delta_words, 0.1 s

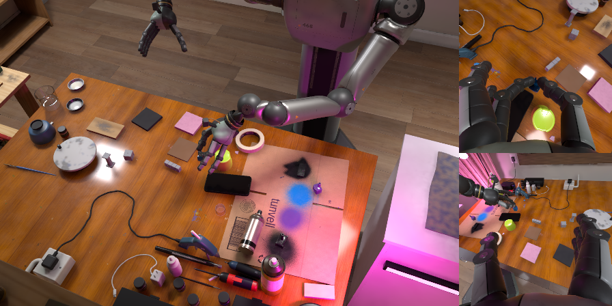R -279 896 1136, -1 45 -89, -100 5 4, 126, tips 0 -75 145, 23 74 147, 0 74 147, -23 74 147. L -149 1063 811, -70 69 -18, -25 0 97, 3, tips 0 12 144, 23 -78 145, 0 -9 146, -23 -78 145. Camera 1217, -4 80 60, 100 5 0

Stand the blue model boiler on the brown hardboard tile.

R right 0 tipaway 0 L left 25 down 1 away 48 cw 6 close 3t500493497i500500500m500512494r500500500
